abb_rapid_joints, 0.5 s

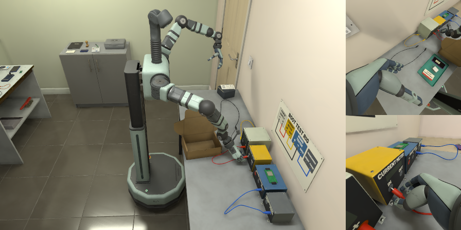R joints 89 36 36 82 34 45 66, 584 -388 34, 71 12 -69, 3 -99 -14, 14, tips 13 21 104, 13 58 106, 5 36 62, -8 34 56. L joints 150 28 0 88 -8 -66 -1, 473 250 372, -61 -42 -67, -79 23 57, 81, tips 13 10 103, 18 -89 104, 3 -89 105, -11 -90 102. Torso joints 807. Base. Camera 109 -1403 1150, 3 80 -60, 100 -4 -1
T_ROB_R: MoveAbsJ [88.7,36.2,35.8,81.6,34.3,44.9,65.8], vmax, fine, tool0;
T_ROB_R: g_MoveTo 13.6;
T_ROB_R: Set_thumb [13.0,21.0,104.0];
T_ROB_R: Set_index [12.7,58.2,105.7];
T_ROB_R: Set_middle [5.0,36.3,62.5];
T_ROB_R: Set_ring [-8.4,34.1,55.7];
T_ROB_L: MoveAbsJ [150.4,27.5,0.1,88.3,-8.5,-66.0,-0.6], vmax, fine, tool0;
T_ROB_L: g_MoveTo 80.6;
T_ROB_L: Set_thumb [12.6,10.3,103.3];
T_ROB_L: Set_index [17.7,-89.0,104.3];
T_ROB_L: Set_middle [3.3,-89.5,105.3];
T_ROB_L: Set_ring [-10.6,-90.1,102.1];
Set_torso [807.4];
Set_base [0.0,0.0,0.0];

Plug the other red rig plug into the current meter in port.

T_ROB_R: g_MoveTo 1.4;
T_ROB_R: Set_thumb [12.4,29.3,104.8];
T_ROB_R: Set_index [13.8,46.1,105.9];
T_ROB_R: Set_middle [4.9,36.4,62.7];
T_ROB_R: Set_ring [-8.3,34.2,55.4];
